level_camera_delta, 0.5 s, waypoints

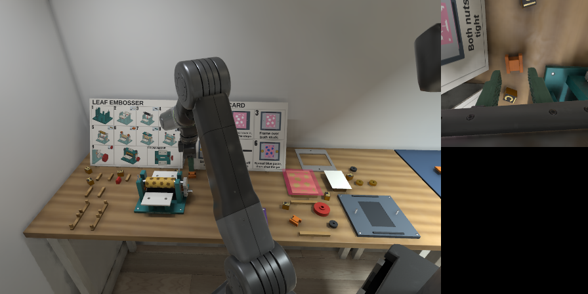R -119 629 804, 0 100 0, 10 0 -100, 37. Base. Camera 693, 0 56 83, 100 0 0

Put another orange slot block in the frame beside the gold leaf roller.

R501541500 B500500500
